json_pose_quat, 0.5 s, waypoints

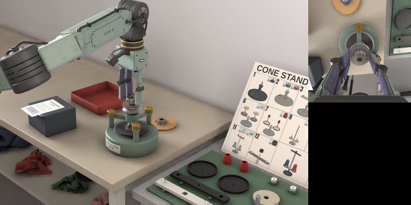R 528 -318 966, 0 0 -100, -11 -99 0, 46. Base. Camera -433 -1293 1571, 67 62 -42, 69 -73 2
{"arm": {"position": [0.528, -0.318, 0.966], "rotation": [0.001, 0.999, -0.054, 0.000], "gripper": 0.046}, "base": [0.000, 0.000, 0.000]}

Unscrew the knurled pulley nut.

{"arm": {"rotation": [0.001, 0.798, -0.603, 0.000]}}
